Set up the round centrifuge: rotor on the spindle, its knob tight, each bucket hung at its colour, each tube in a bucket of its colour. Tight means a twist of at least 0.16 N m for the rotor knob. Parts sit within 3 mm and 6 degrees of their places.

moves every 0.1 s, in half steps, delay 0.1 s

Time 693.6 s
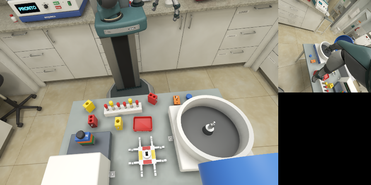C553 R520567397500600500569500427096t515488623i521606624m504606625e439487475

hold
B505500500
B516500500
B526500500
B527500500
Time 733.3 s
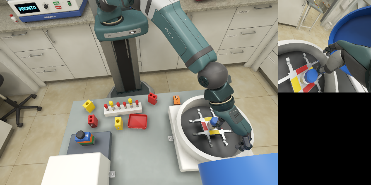C553 R565626292505600493555491417062t513514625i524590626m506590625e497542387

R502500543500496500500t499489499
R522500534500494500500t503491499
R537500521500494500500t507494500
R540500501500496500500t510499501
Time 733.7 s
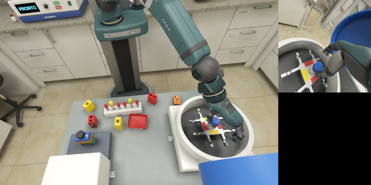C553 R566626300505600493558491419076t505499623i524590626m506590625e498538389

R536500480t511503501
R521500463t506506501
R496500457500504500500t502507500
R476500465500506498500t498506500
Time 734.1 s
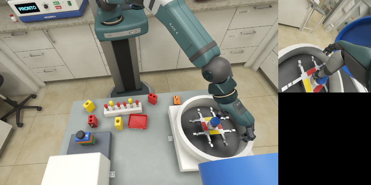C553 R573626295505600493559491420077t522498624i524590626m506590625e500548387

R461500479500506498500t493506501
R456502498500504500500t488501501
R460504521t486493500
R481504539t488487499
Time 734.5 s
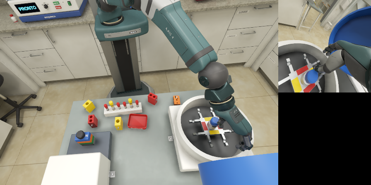C553 R565626291505600493555491417059t519517625i524590626m506590625e497542386

R506504548500496500500t495484499
R526502539500494500500t500488499
R539500523500494500500t505492500
R540500501500494500500t507498501
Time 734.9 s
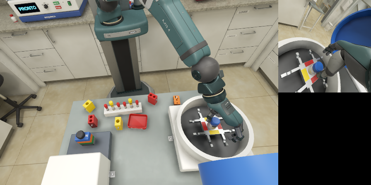C553 R566626300505600493558491419077t506498623i524590626m506590625e498538389

R536498480t508502501
R519500465500502500500t506506501
R496500457500504498500t502509501
R476500463500506498500t498509501
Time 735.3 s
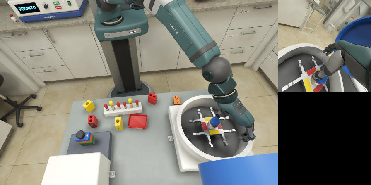C553 R572626296505600493559492419079t522496624i524590626m506590625e500548387

R462502477498506500500t493508500
R458502498t487502500
R462504521500502500500t485494499
R476506532t489487499
